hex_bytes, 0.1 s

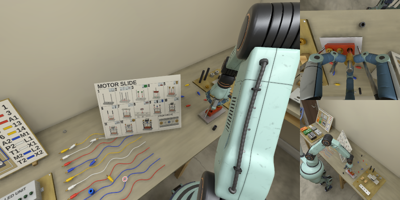R 350 602 503, 0 100 -1, -100 0 -5, 21, tips 0 -19 131, 15 9 132, -16 9 132. Base. Camera 696, 0 74 67, 100 0 0

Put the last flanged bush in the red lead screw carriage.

800800800800800800D318007E58018198128037EF81B805800800800
